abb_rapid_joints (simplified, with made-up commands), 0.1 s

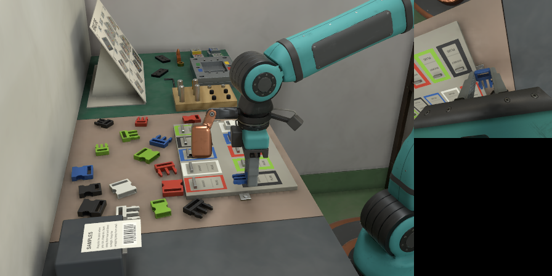R joints -4 -16 125 0 71 14, 472 32 65, 0 1 -100, 16 99 1, 33. Camera 756 857 614, -20 -86 -47, -97 23 -1
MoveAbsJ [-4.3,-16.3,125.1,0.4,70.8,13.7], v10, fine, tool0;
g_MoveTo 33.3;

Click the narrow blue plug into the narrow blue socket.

MoveAbsJ [4.7,-19.6,127.5,0.4,71.9,3.7], v400, fine, tool0;
g_MoveTo 18.4;
